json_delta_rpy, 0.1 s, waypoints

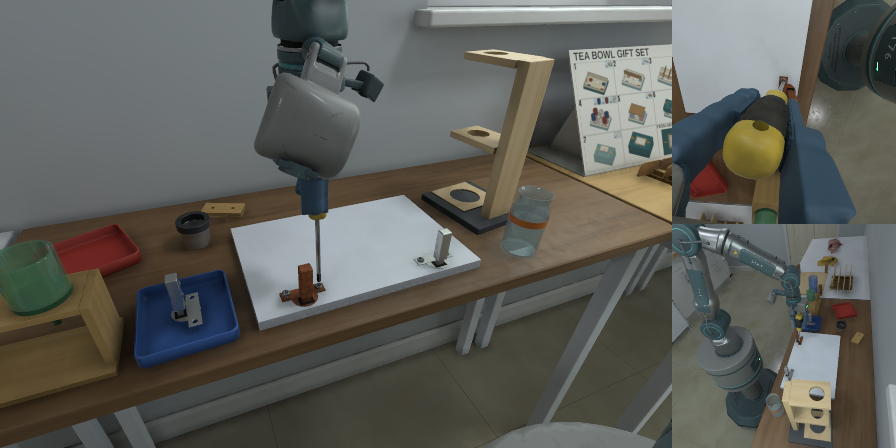R 443 32 160, 0 0 -100, -95 32 0, 26. Base. Camera 88 210 378, 73 -43 -53, -50 -86 1

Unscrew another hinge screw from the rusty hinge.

{"arm": {"position": {"x": 4.5, "y": -0.3, "z": 0.0}, "rotation": {"roll": 0.0, "pitch": 0.2, "yaw": -40.8}, "grip": 0.21}, "base": {"forward": 0.1, "left": -0.1, "turn_left": 0.0}}
